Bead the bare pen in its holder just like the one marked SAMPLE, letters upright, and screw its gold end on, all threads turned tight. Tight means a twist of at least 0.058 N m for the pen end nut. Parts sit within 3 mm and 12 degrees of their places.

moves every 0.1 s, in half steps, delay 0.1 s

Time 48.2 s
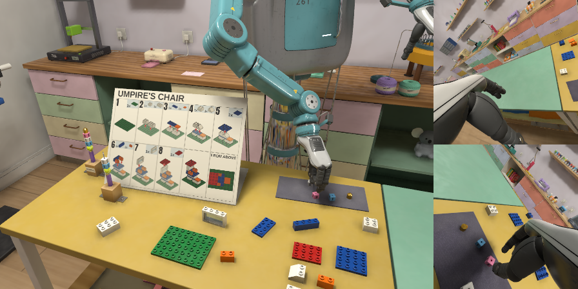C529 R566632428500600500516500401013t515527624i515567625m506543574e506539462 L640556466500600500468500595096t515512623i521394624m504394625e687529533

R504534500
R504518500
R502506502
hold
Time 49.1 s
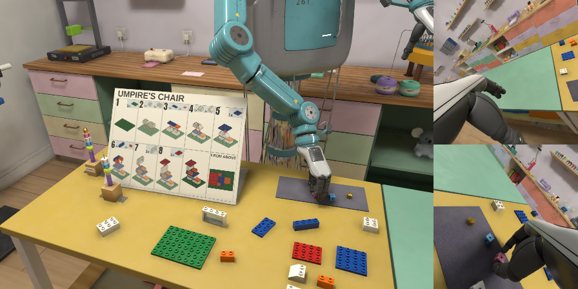C529 R567638428500600500517500401011t515529624i515565625m506543574e509542464 L640556466500600500468500595096t515512623i521394624m504394625e687529533

Rt500504500i500495500
Ri500495500
Rt500503500i501495500
Rt500499500i500498500
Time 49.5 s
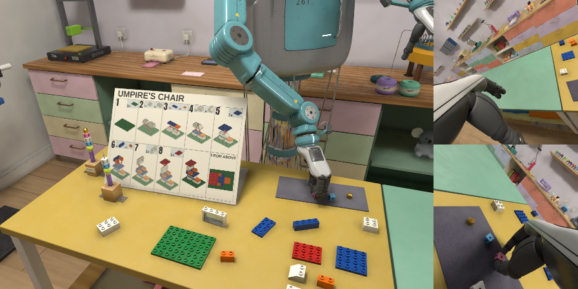C529 R567638428500600500517500401005t515532624i515560626m506543574e509542464 L640556466500600500468500595096t515512623i521394624m504394625e687529533

Rt501504499i501495498
Rt501508498i501492497m500500497
Rt501511497i501490497
R498488500m500500497
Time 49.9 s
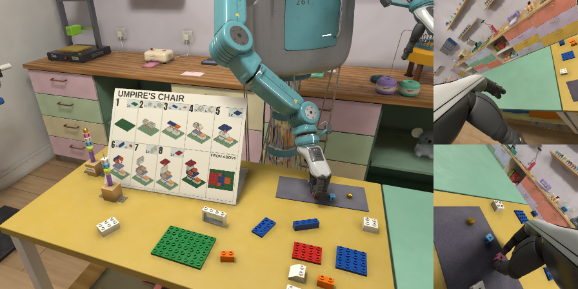C529 R567638428500600500517500401004t515532624i516558625m506543573e509541464 L640556466500600500468500595096t515512623i521394624m504394625e687529533

R498466500500502500500t501511497i502491497m500500497e485480483
R486446497500512500500i502490497m500500497e473470476
R470436496502524500500m500500497
R456432493502534500500
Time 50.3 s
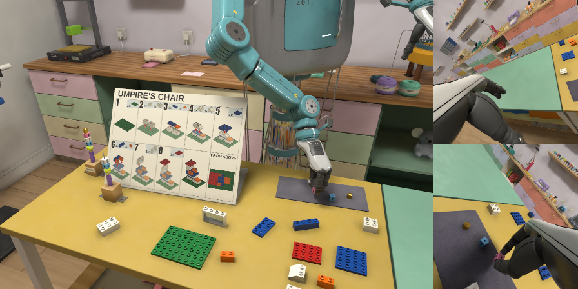C529 R565630428500600500511499401003t515533624i516558626m506544569e503536460 L640556466500600500468500595096t515512623i521394624m504394625e687530533

R448436493500538500500m500500497
R444446495500540502500
R440454496500540502500e464478496
R438462496502540500500m500500497
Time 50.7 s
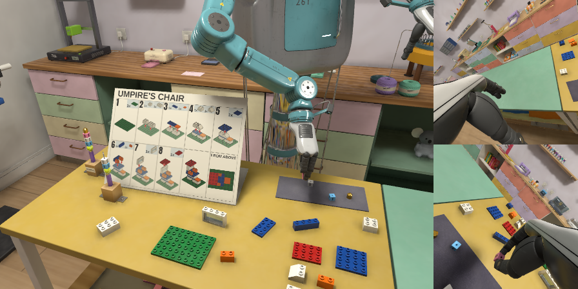C529 R554617427500600500484500401003t515533624i516558626m506544566e494532459 L640555466500600500468500595096t515512623i521394624m504394625e687530533

R438470496502538500500
R436476500500538502500
R436478500500538502500m500501499
R438482500500540500500
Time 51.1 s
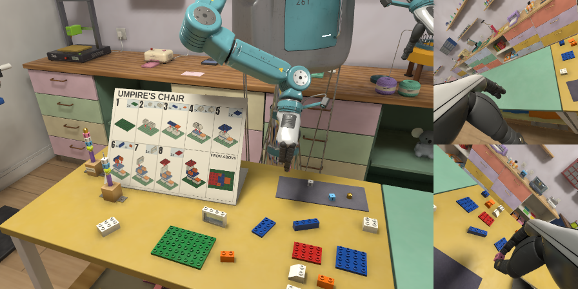C529 R541611427500600500457500410003t515533624i516558626m506544564e487529461 L640556466500600500468500595096t515512623i521394624m504394625e687530533

R438484500500540500500e474488506
R436486500500540502500
R438486500500538502500
R438488500502538500500
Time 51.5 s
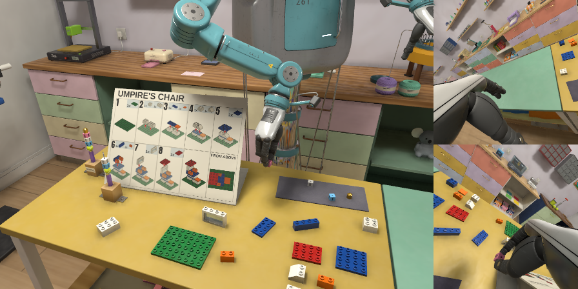C529 R528607426500600500433500425003t515533624i516558626m506545563e481527462 L640556466500600500468500595096t515512623i521394624m504394625e687529533

R438488500502538500500
R438488500500538500500
R438490502500540500500
R436490502500540500500e476486507
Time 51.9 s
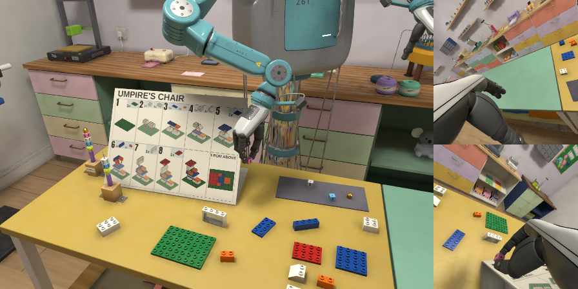C529 R515605427500600500415500447003t515533624i516558626m506545563e475525465 L640556466500600500468500595096t515512623i521394624m504394625e687529533

R436490500500538502500
R434488500500538502500
R434488502500538500500
R432488502500540500500
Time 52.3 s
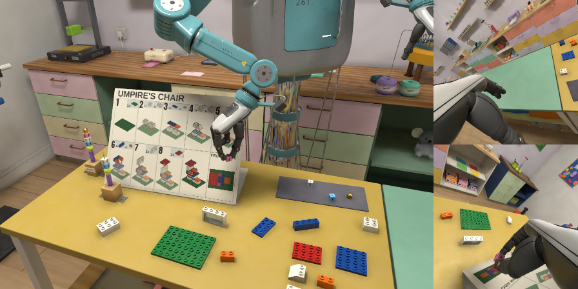C529 R501603427500600500404500472003t515533624i516558626m506545563e469522467 L640556466500600500468500595096t515512623i521394624m504394625e687530533

R430488500502540500500
R428488502502538500500
R426488501500538502500
R420488503500538502500
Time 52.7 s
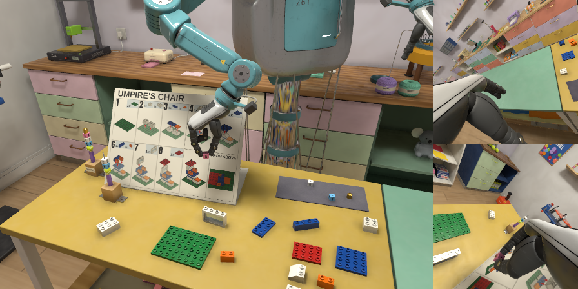C529 R487600427500600500400500500003t515533624i516558626m506545563e464519470 L640556466500600500468500595096t515512623i521394624m504394625e687530533

R416488505500538500500t502511497
R407490506500532500500e469470520
R399488508500522500500
R391488509500512500500
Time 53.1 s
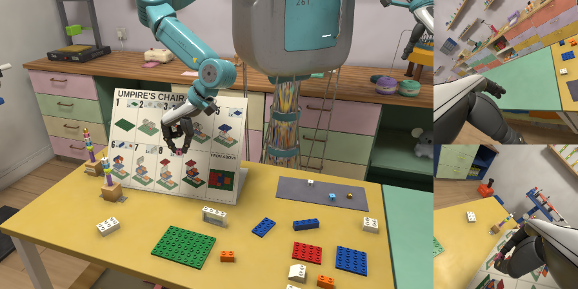C529 R468598428500600500403500525003t516533624i516558626m506545563e457514475 L640555466500600500468500595096t515512623i521394624m504394625e687530533

R387490513
R385490515
R385490515
R389492515
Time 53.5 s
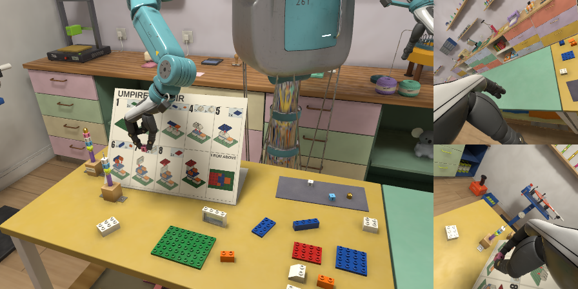C529 R445596431500600500404500528003t516534624i516558626m506545563e450507482 L640556466500600500468500595096t515512623i521394624m504394625e687530533

R397494518
R413496517
R431496512
R455498507
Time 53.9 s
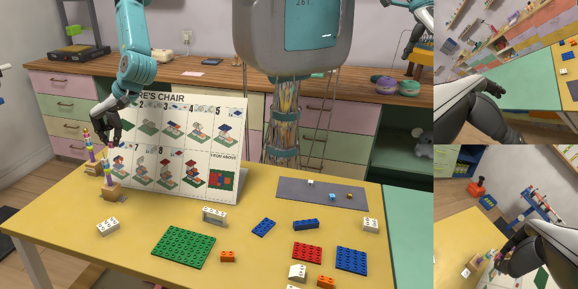C529 R425595434500600500404500528003t516534624i516558626m506545563e447504486 L640556466500600500468500595096t515512623i521394624m504394625e687530533

R480500503
hold
hold
hold
hold
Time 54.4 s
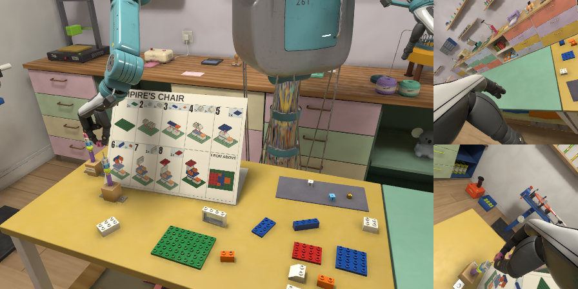C529 R421595435500600500404500528003t516534624i516558626m506545563e447503487 L640556466500600500468500595096t515512623i521394624m504394625e687530533

hold
R500504500
R500510502
R500512502
R500512502
R500512500
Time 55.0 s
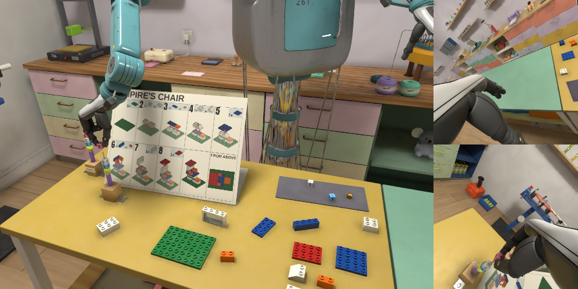C529 R421596435500600500404500528003t516534624i516558626m506545563e447505486 L640556466500600500468500595096t515512623i521394624m504394625e687530533

R500512500
R500512500
R500512500
R500512500
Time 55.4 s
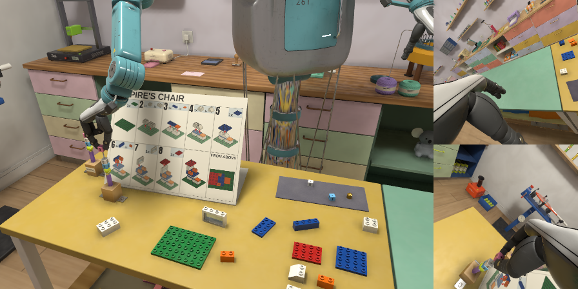C529 R421599435500600500404500528003t516534624i516558626m506545563e448506485 L640556466500600500468500595096t515512623i521394624m504394625e687530533

R500512500
R500512502
R500512502
R500512500
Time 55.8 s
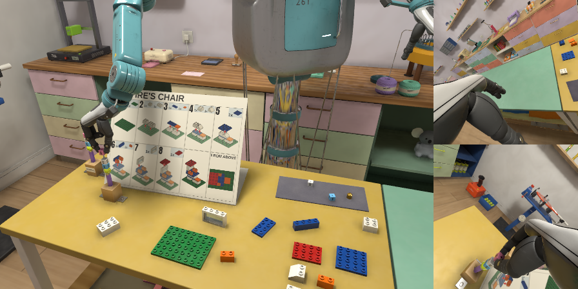C529 R421601435500600500404500528003t516534624i516558626m506545563e448508485 L640556466500600500468500595096t515512623i521394624m504394625e687530533

R500512498
R500512498
R500512500
R500508502
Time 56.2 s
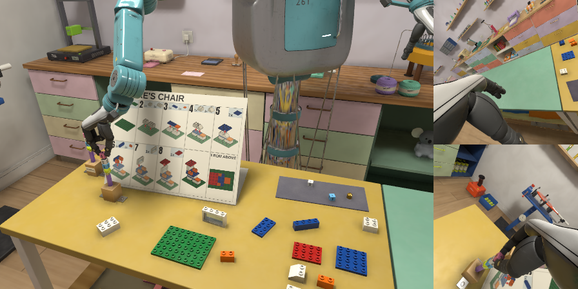C529 R421604435500600500404500528003t516534624i516558626m506545563e449510484 L640556466500600500468500595096t515512623i521394624m504394625e687530533

hold
R500502500
hold
hold
